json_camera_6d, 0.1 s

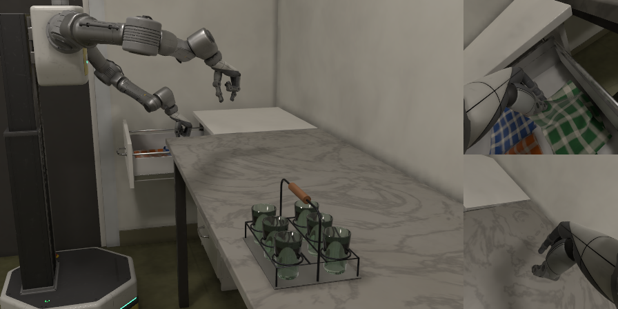R -18 -208 1883, 0 96 26, 85 -14 51, 17, tips 15 27 134, 16 74 136, 7 47 80, -11 43 71. L -242 -58 2452, -16 96 21, -94 -9 -32, 0, tips 18 -46 134, 21 -61 136, 7 -48 68, -11 -47 60. Base. Camera 1319, 0 -96 -26
{"right": {"position": [-0.018, -0.208, 1.883], "rotation": [-0.533, -0.221, 0.817, 0.846, -0.143, 0.514], "gripper": 0.017, "thumb": [0.015, 0.027, 0.134], "index": [0.016, 0.074, 0.136], "middle": [0.007, 0.047, 0.080], "ring": [-0.011, 0.043, 0.071]}, "left": {"position": [-0.242, -0.058, 2.452], "rotation": [0.286, 0.248, -0.926, -0.944, -0.093, -0.317], "gripper": 0.000, "thumb": [0.018, -0.046, 0.134], "index": [0.021, -0.061, 0.136], "middle": [0.007, -0.048, 0.068], "ring": [-0.011, -0.047, 0.060]}, "base": [0.000, 0.000, 0.000]}

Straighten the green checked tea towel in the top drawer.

{"right": {"position": [-0.019, -0.208, 1.883], "rotation": [-0.533, -0.221, 0.816, 0.846, -0.143, 0.514], "gripper": 0.018, "thumb": [0.015, 0.027, 0.134], "index": [0.017, 0.074, 0.136], "middle": [0.007, 0.047, 0.080], "ring": [-0.011, 0.043, 0.071]}, "left": {"position": [-0.228, -0.045, 2.460], "rotation": [0.299, 0.247, -0.922, -0.943, -0.073, -0.325], "gripper": 0.000, "thumb": [0.020, -0.062, 0.127], "index": [0.020, -0.042, 0.128], "middle": [0.007, -0.049, 0.068], "ring": [-0.011, -0.047, 0.060]}, "base": [0.000, 0.000, 0.000]}
